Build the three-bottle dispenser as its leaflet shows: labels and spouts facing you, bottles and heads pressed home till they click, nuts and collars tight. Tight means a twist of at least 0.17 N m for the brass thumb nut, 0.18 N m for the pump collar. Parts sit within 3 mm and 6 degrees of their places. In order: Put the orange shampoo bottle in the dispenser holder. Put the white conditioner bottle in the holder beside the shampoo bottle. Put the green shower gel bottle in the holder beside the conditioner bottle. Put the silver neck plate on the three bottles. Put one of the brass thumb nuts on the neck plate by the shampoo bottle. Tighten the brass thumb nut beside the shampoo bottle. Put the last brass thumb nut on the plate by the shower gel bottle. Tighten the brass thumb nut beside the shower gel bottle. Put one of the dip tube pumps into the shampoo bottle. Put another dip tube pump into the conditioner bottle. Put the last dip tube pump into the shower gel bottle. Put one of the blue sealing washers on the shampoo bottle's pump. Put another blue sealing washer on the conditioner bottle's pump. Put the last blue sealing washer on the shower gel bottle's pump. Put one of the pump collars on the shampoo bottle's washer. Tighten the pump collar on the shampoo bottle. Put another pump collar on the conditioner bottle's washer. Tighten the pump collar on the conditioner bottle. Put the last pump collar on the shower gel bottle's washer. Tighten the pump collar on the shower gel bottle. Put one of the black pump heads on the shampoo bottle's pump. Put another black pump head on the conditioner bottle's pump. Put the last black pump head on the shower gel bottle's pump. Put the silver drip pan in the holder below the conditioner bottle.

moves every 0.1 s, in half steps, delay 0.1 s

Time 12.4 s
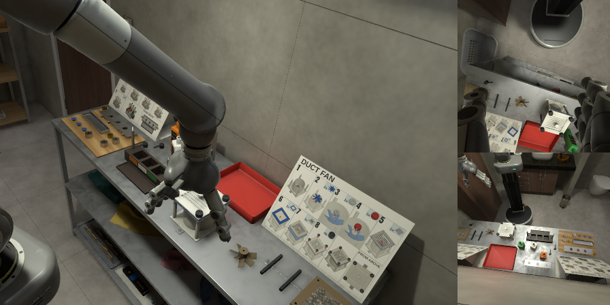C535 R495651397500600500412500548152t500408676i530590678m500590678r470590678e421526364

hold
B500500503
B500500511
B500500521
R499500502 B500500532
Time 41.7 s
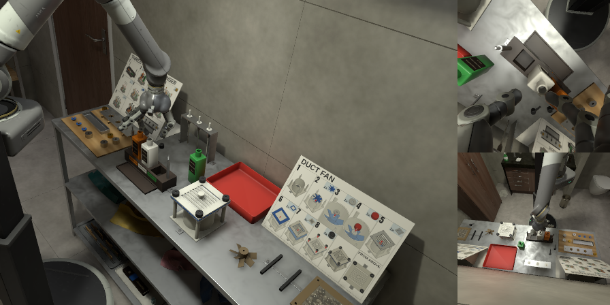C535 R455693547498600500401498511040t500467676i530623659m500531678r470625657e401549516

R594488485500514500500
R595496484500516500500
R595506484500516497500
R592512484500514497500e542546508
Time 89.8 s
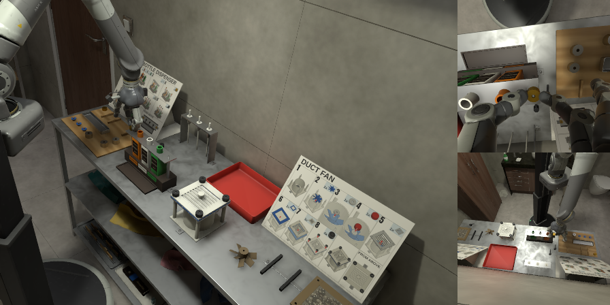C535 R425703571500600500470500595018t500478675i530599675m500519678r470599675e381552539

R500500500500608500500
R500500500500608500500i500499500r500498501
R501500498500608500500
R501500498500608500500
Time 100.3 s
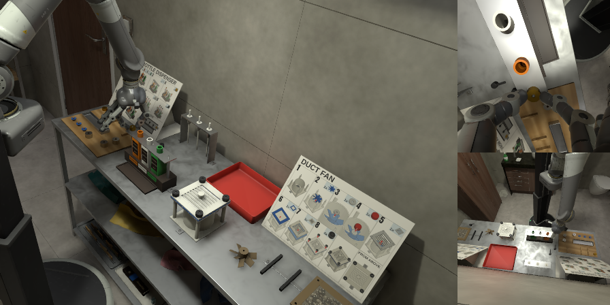C535 R425704571500600500406500466019t500477675i530618662m500520677r470619662e394551528

R500498500500550500500i500492505m500488496r500492506
R500498500500542500500t500509497i500492505m500487495r500492505
R500498500500536500500i500492505r500492505
R500498500500536500500i500492505r500492505
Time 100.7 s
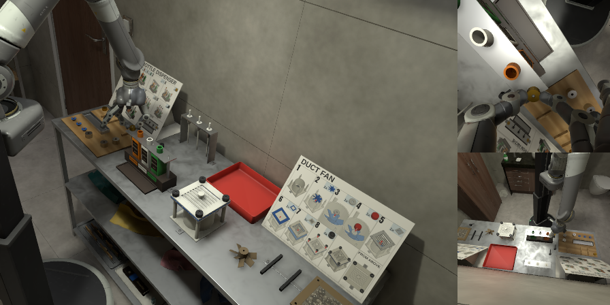C535 R425704571500600500400500502019t500478675i530609668m500520677r470609669e391551530

R500498500500536500500i500492505r500492505
R500498500500540500500i500492504
R500500500500566500500i500492504e475502521
R499500502500594500500
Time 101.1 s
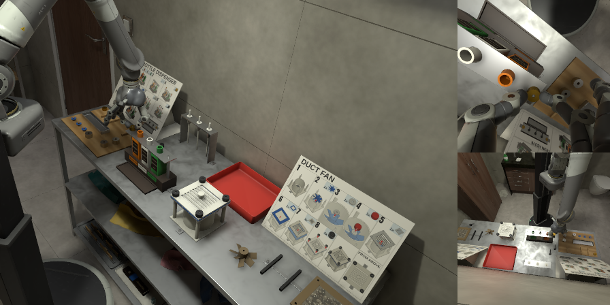C535 R425704571500600500406500534019t500478675i530599674m500520677r470601674e388551533

R499498502500606500500
R500498500500610500500
R500500500500608500500
R500500500500608500500e461510533
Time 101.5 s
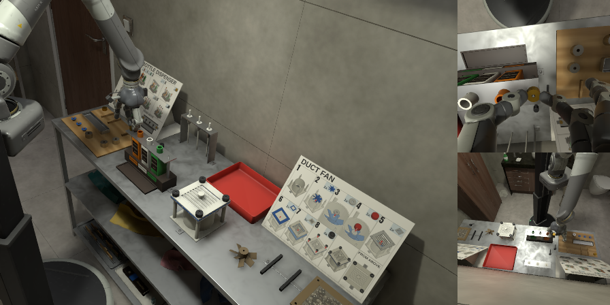C535 R425704571500600500461500592019t500478675i530596676m500520677r470600675e381552539

R500498500500608500500
R500498500500608500500
R500500500500608500500
R500500500500608500500
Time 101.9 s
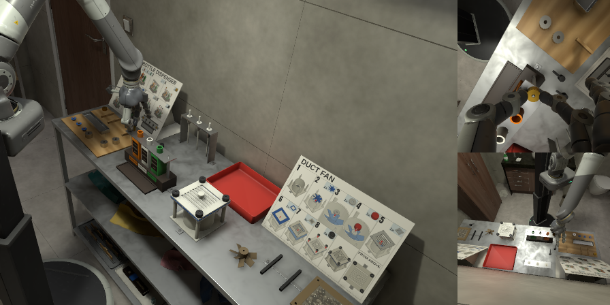C535 R425704571500600500542500591019t500478675i530595676m500520677r470600675e372555546

R500498500500608500500
R500500500500608500500e456524536
R500500500500608500500
R500498500500604500500
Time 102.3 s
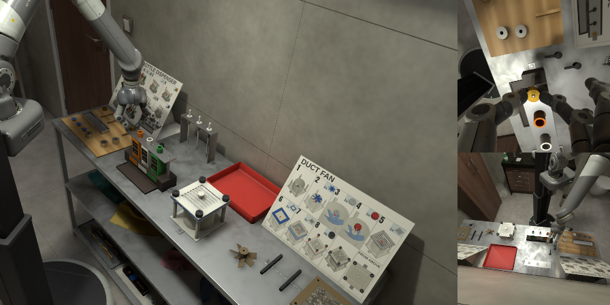C535 R425704571500600500598500519019t500478675i530595676m500519677r470600675e363560554

R501498498500588500500
R501500498500568500500
R500500500498538499500
hold
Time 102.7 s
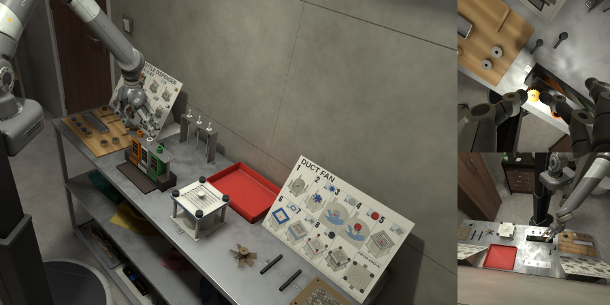C535 R425704570500600500595501469018t500478675i530595676m500519677r470600675e357564558

hold
hold
R501498498500492500500t500505498m500494498
R502496501500480500500t500501500m500500501
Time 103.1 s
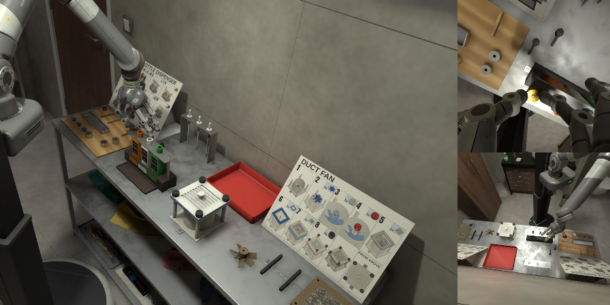C535 R425704570500600500595500468018t500478675i530595676m500519677r470600675e357564558

R502494501500462500500t500498500m500502500
R501494498500442500500t500497500m500503500
R500498500500420500500t500496500m500504500
R500500500500402500500i500507497r500506497e534478473
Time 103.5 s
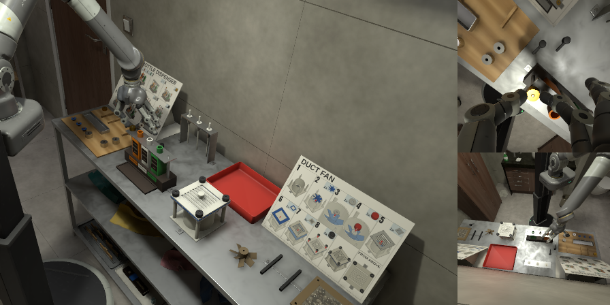C535 R425703570500600500600500503022t500476675i530595676m500521677r470600675e362559554

R500500500500394500500t500497500i500514492m500503500r500512493
R499500502500394500500i500517490r500517489
R500498500500394500500i500516490m500502500r500513490
R500498500500394500500i500513491r500507494
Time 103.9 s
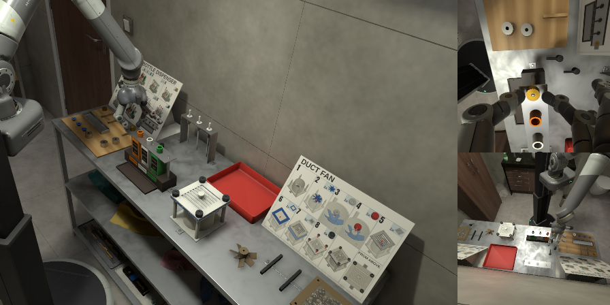C535 R425703571501600500566500575029t500473676i530610668m500525677r470613667e371554547

R497500500499394502500i500511491r500505496
R499500502499394502500i500508493r500506495e533490475
R500500500500394500500
R498500499500394500500i500503498r500505496
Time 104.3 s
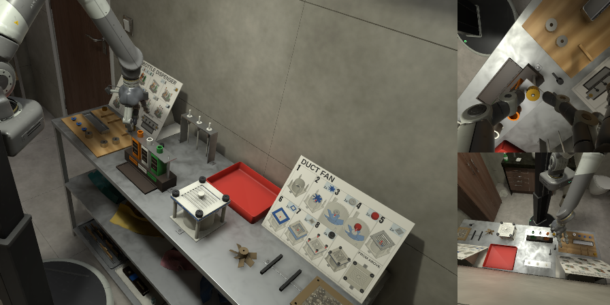C535 R425703571500600500479500598030t500472676i530623658m500525678r470616664e379552540

R498498499500396500500r500505496
R498500499500396500500r500505496
R500500500500394500500r500505496e531496474
R500500500500394500500r500504496
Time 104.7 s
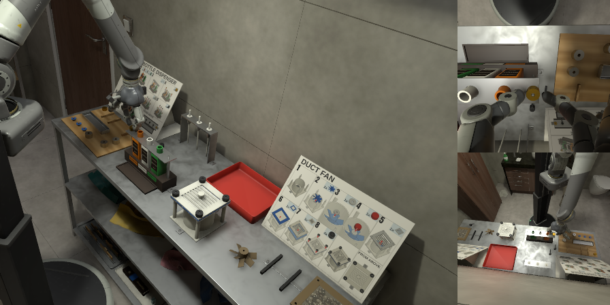C535 R424703571501600500420501560030t500472676i530625657m500525678r470621661e386550534

R500500500499394502500
R501500498499398502500r500504496
R501502498502414501500
R498506499502434501500
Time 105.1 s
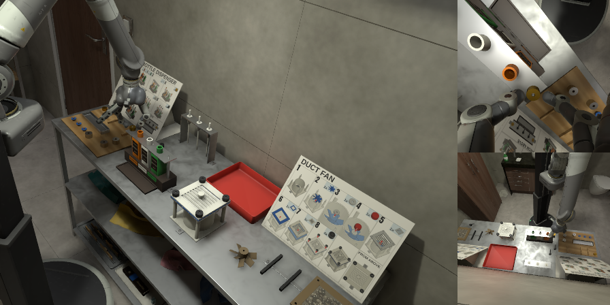C535 R425703571500600500401500484030t500472676i530625657m500525678r470621661e393550528

R498504499500464500500e507504498
hold
Rr500505496
R500500500
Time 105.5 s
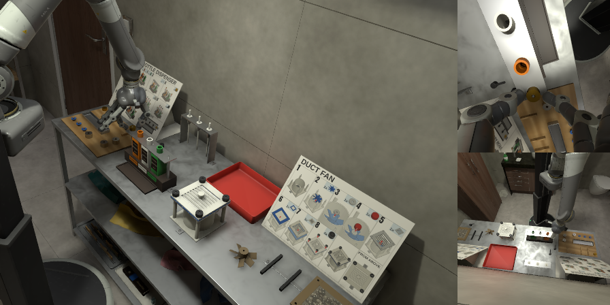C535 R424704570500600500407500462030t500472676i530625657m500525678r470622659e394551527

Rt500504500m500497500r500503497
Rm500496500
Rt500504500
Rt500504500m500496500
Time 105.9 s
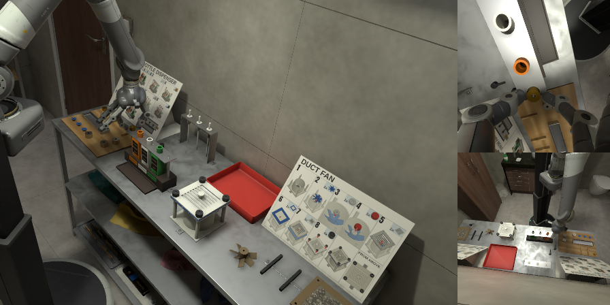C535 R425704570500600500407500462024t500475676i530625657m500523678r470625657e394551528

Rt500501500m500499500r500499501
Rt500503499i500498502m500495499r500497503
Rt500507497i500494505m500490496r500493506
Rt500508497i500491507m500487495r500493506
R500500500500504500500t500508497i500492507r500492506
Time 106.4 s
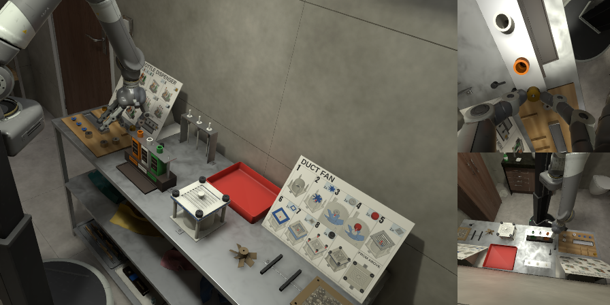C535 R425704570500600500407500463020t500477675i530621660m500520677r470621660e394551528

R500500500500528500500t500509497i500492506m500488496r500492506
R500498500500554500500i500492506r500492506
R500498500500580500500i500492505r500492505
R499500502500600500500i500492505r500492505
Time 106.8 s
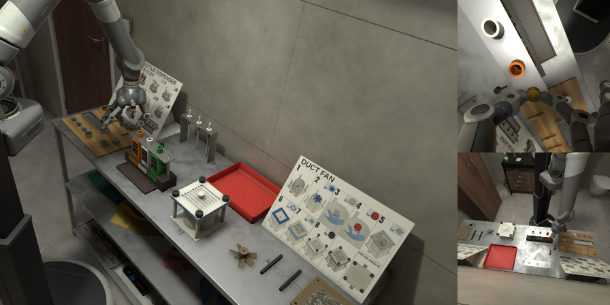C535 R425704570500600500400500491019t500478675i530611668m500519677r470612667e391551530

R499500502500608500500i500493504r500492505
R500500500500608500500i500493504r500492505e462502531
R500500500500608500500i500494503r500493504
R499500502500610500500
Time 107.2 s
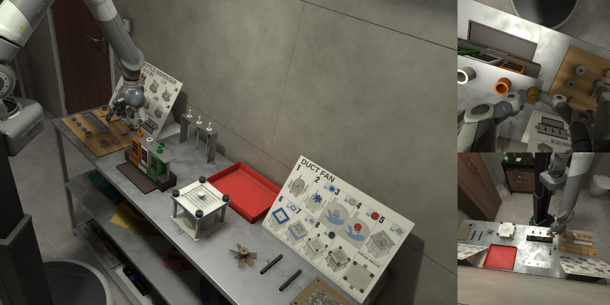C535 R425704571500600500426500567018t500478675i530602673m500519677r470602673e384551536

R500500500500608500500i500496502
R502500501500608500500i500496502r500498501
R502500501500608500500
R500500500500608500500
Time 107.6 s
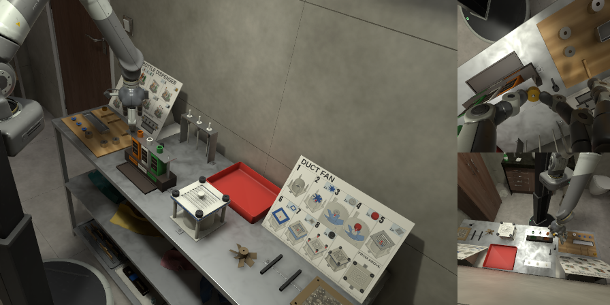C535 R425704571500600500502500600018t500478675i530598675m500519677r470599675e377553543

R500500500500608500500e456516536
R500500500500608500500
R500500500500608500500i500498500m500488496r500499500
R501500498500608500500
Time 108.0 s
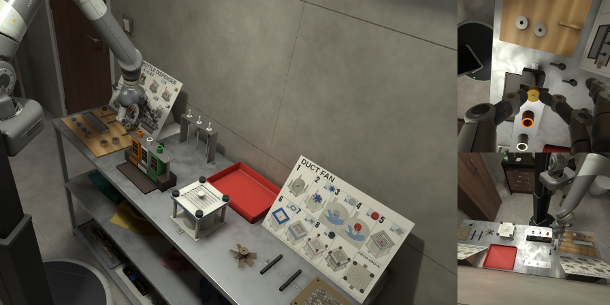C535 R425704571500600500576500565018t500478675i530596676m500519677r470598675e367557550

R501500498500608500500
R500500500500604500500r500498501
R500500500500588500500
R500500500500568500500e468524523
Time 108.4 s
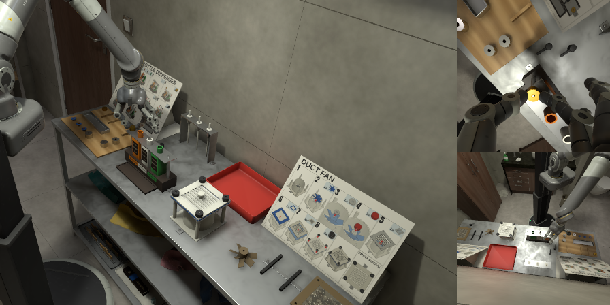C535 R425704571500600500600500491018t500478675i530594676m500519677r470596676e359562556

R500500500500536500500
R500500500498510499500
hold
hold
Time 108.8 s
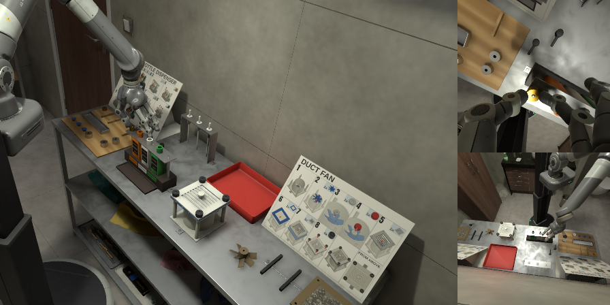C535 R425704570500600500595500467018t500478675i530594676m500519677r470595676e356564559

R500498500500492500500t500507498m500491497
R500496500500482500500t500502499m500497499
R500496500500462500500t500499500m500501500
R500498500500442500500t500497500m500503500
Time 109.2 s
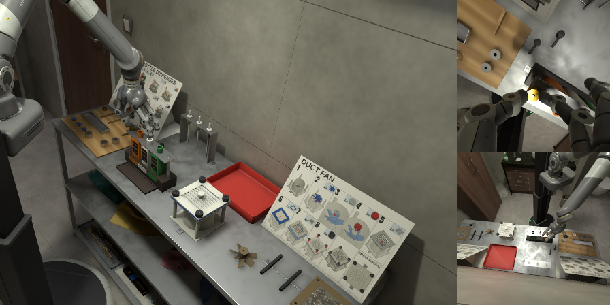C535 R425703571500600500597500478016t500479675i530594676m500518677r470595676e358562557

R500498500500420500500t500495500m500505500
R500500500500402500500
R502500501499394502500t500497501i500513494m500504501r500512493
R502498501499394502500t500497501i500520489m500503501r500517491
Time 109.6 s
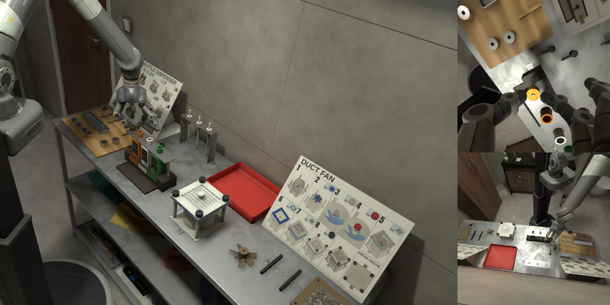C535 R425703571500600500591500542025t500475675i530595676m500523677r470595676e366557550

R500498500500394500500i500517490r500523485e537482470
R498500499500394500500i500516489m500502500r500517488
R497500500500394500500i500512491r500512490
R499498502500394500500i500510492m500501500r500507494
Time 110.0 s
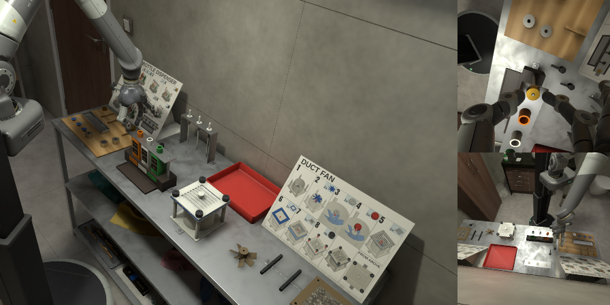C535 R425703571500600500531500595029t500473676i530617663m500525678r470618662e374553544

R500500500500394500500r500504496
R500500500499396502500r500503498
R498500499499394502500e530494475
R498500499500394500500
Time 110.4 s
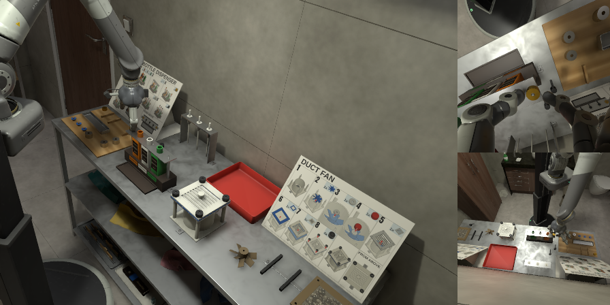C535 R425703571500600500451500587030t500473676i530624657m500526678r470625656e382551537

R498500499500396500500
R501498498502396501500
R501500498502394501500
R501500498500398500500
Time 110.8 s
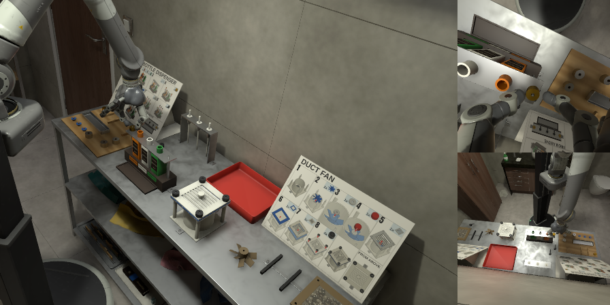C535 R425703571500600500403500523030t500473676i530624657m500526678r470625657e390550530

R500504500500414500500e522502485
R499506502500434500500
R500504500500464500500
R500502500500490500500
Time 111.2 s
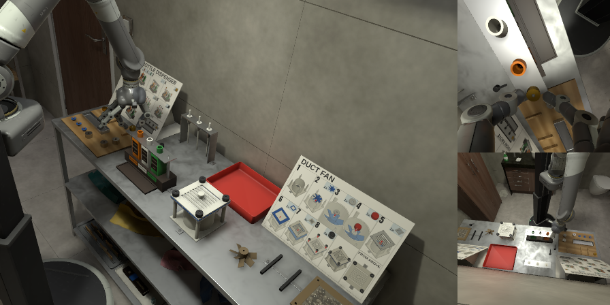C535 R425704571500600500407500463030t500473676i530624657m500526678r470625657e394551528

R498500499
hold
hold
hold
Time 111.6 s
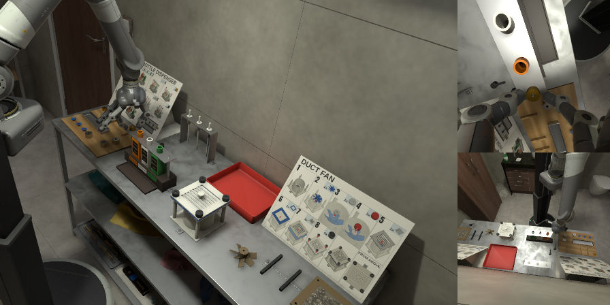C535 R424704570500600500407500463030t500473676i530624657m500526678r470625657e394551528

Rt500504500m500496500
hold
Rt500505500m500496500
Rt500504500m500496500
Rt500502499i500499501m500497499r500499501
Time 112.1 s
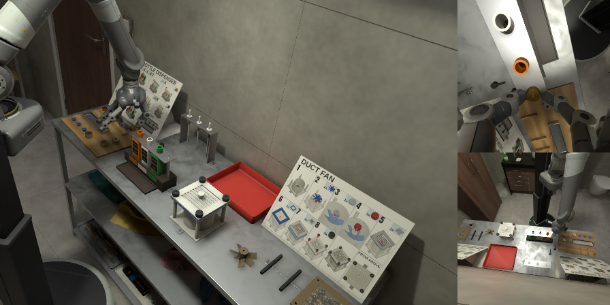C535 R425704570500600500407500463023t500476676i530624657m500522678r470625657e394551528

Rt500504498i500495505m500493497r500496504
Rt500507497i500493506m500490496r500491507
R500500500i500492506r500491507
R500500500500514500500t500508498i500492506m500490497r500492506
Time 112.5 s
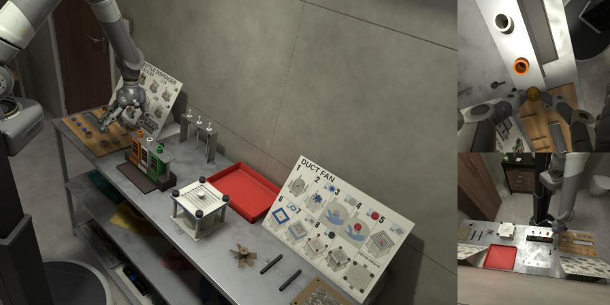C535 R425704570500600500407500463019t500477675i530617663m500520677r470617663e394551528

R500500500500540500500i500492506r500492506
R500500500500568500500i500492505m500489497r500492505
R499500502500592500500t500508497i500492505m500488496r500492505
R499500502500606500500t500509497i500492505r500492505
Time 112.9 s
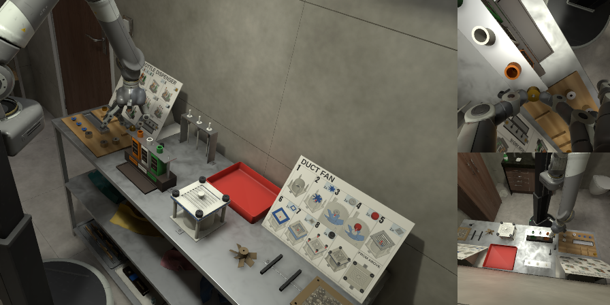C535 R425704571500600500401500511018t500478675i530608669m500519677r470608670e390551531

R499500502500608500500i500492505m500488496r500492505
R500500500500608500500i500492505r500492505e462504531
R500500500500608500500
R502500501500608500500
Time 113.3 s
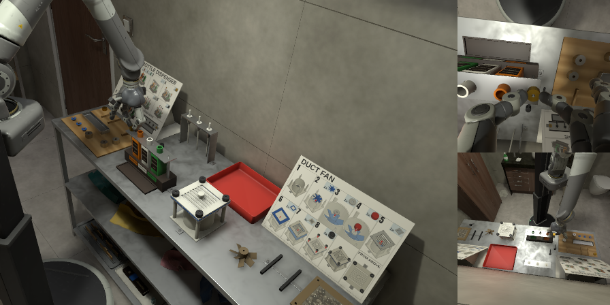C535 R425704571500600500442500582018t500478675i530599675m500519677r470599675e383551537

R502500501500608500500
R500500500500608500500m500488496r500500499
R500500500500608500500
R500500500500608500500e458516536
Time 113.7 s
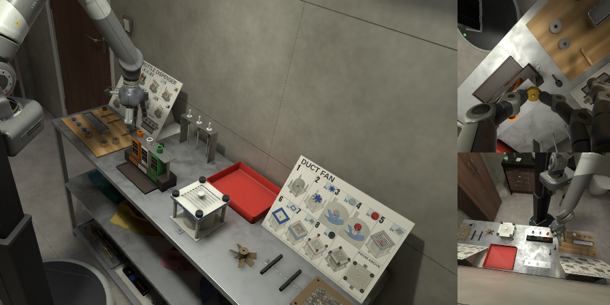C535 R425704571500600500522500597018t500478675i530598675m500519677r470598675e375553544

R500500500500608500500t500509497r500497501
R500500500500608500500
R501502498500608500500t500505499i500502498m500495499r500499500
R501502498500608500500t500504499i500505497m500496499r500507497
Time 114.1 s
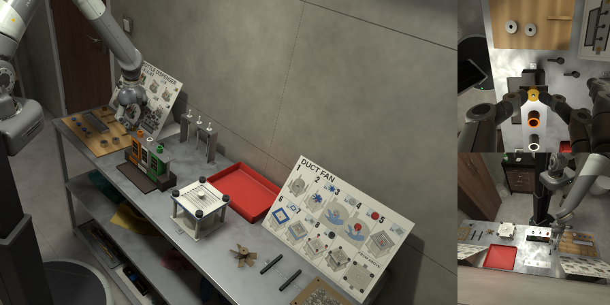C535 R425703571500600500588500548017t500478675i530598675m500518677r470595676e366557551

R501502498500608500500i500507495r500510495
R500502500500598500500i500508495r500510495e458532533
R500502500500578500500i500506496r500507496
R501504498498552499500
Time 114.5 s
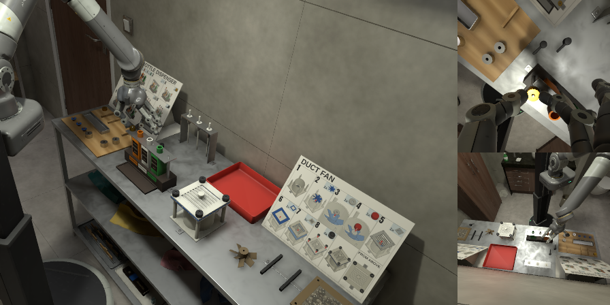C535 R425703571500600501597500477017t500479675i530606670m500519677r470606670e357563557

R500504497497522500500t500504499i500503499m500494498r500503498
R500502497500504500500
hold
Ri500499500
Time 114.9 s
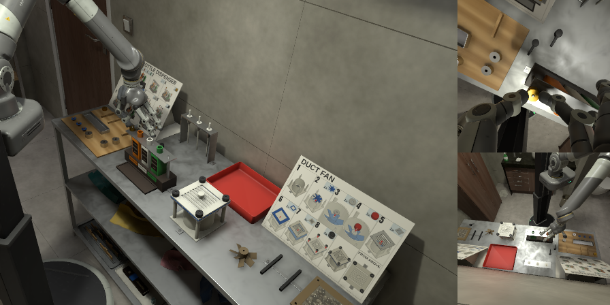C535 R425703571500600501594500467016t500479675i530610669m500518677r470609669e356564558

R501502498499494502500t500502499m500498499
R501500498499486502500t500501500i500501500m500501500
R501500498500470500500t500498500m500502500
R500498497500452500500t500497500m500503500
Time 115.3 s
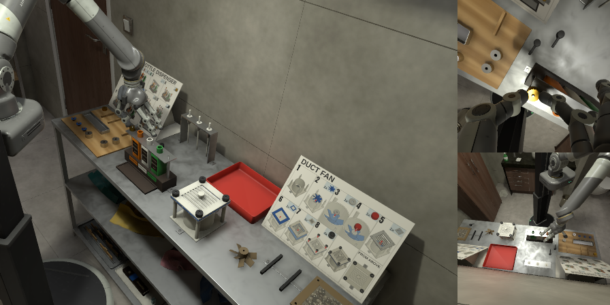C535 R425703571500600500597500478018t500478675i530611668m500519677r470609669e358563557

R500498497500430500500t500496500i500499500m500504500
R500498500500408500500t500496500i500499500m500504500
R500500503500394500500i500502498r500504497
R500500503500390500500t500497500i500510492m500503500r500509493
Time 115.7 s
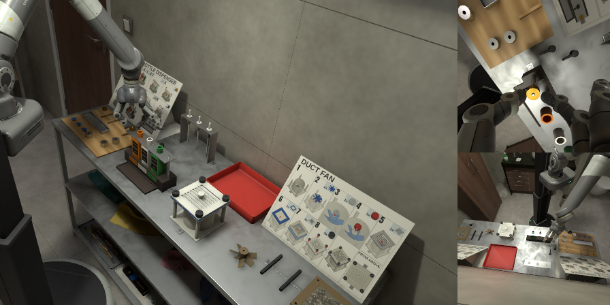C535 R425703571500600500585500552027t500474676i530606672m500524677r470611667e365557551

R499498502500392500500r500512492e534480471
R498498499500392500500i500512491m500502501r500509493
R498500499500392500500i500509494r500507495
R500500500500392500500i500515488r500504497
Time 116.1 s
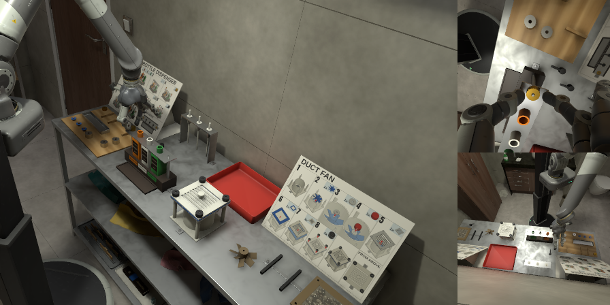C535 R425703571500600500528500596030t500472676i530613667m500526678r470622659e374553544

R500500500500392500500i500511491
R499500502500392500500
R498498499500392500500i500502498e530492475
R498500499500392500500
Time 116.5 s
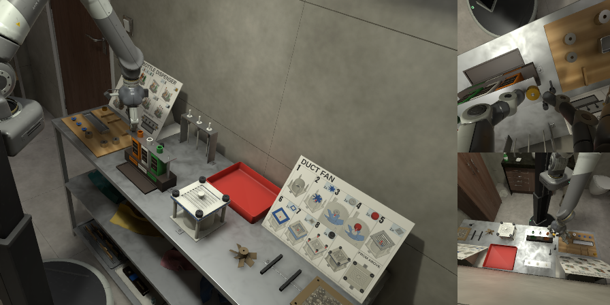C535 R425703571500600500438500579031t500472676i530624658m500526678r470624658e381551538

R498500499500392500500
R500500500500394500500i500502498
R500500500500392500500i500503497
R500500500500392500500
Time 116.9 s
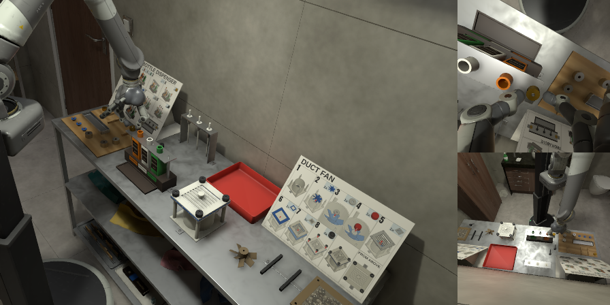C535 R424703571500600500401500517031t500472676i530622659m500526678r470624658e389550531

R501500498500394500500
R501500498500392500500e528502474
R500502497499402502500i500504496
R498508499499422502500e543512468
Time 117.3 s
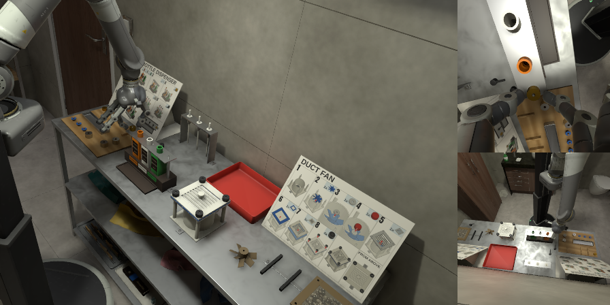C535 R425703570500600500420500440031t500472676i530622659m500526678r470624658e396551526

R502508501500450500500e543512468
R503504500502480501500e521506483
R499502502502496501500
hold
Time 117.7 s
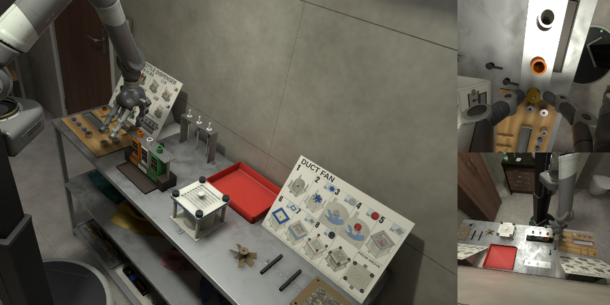C535 R425704570500600500436500423031t500472676i530622659m500526678r470624658e401552522

hold
hold
Rt500503500i500503498m500495500
Rt500509500
